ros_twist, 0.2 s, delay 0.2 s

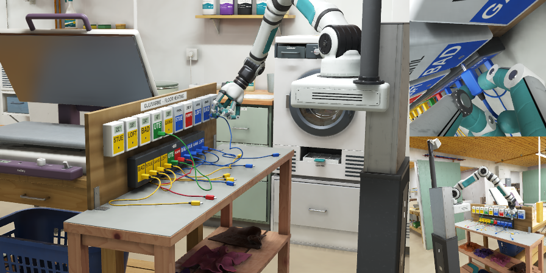R 609 -304 177, 52 33 -79, -85 18 -49, 39, tips 0 28 100, 12 -3 143, 16 22 108, -16 22 108, -12 -2 143. Base. Camera -346 2102 562, 38 -91 -18, -92 -38 0

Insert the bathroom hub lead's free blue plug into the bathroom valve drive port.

twist: {linear: {x: 0.020, y: 0.003, z: -0.005}, angular: {x: -0.10, y: 0.00, z: 0.01}}
gripper: {position: 0.039}
thumb: {thumb_x: 0.000, thumb_y: 0.000, thumb_z: 0.000}
index: {index_x: 0.000, index_y: 0.000, index_z: 0.000}
middle: {middle_x: 0.000, middle_y: 0.000, middle_z: 0.000}
ring: {ring_x: 0.000, ring_y: 0.000, ring_z: 0.000}
little: {little_x: 0.000, little_y: 0.000, little_z: 0.000}
cmd_vel: {linear: {x: 0.000, y: 0.000}, angular: {z: 0.00}}
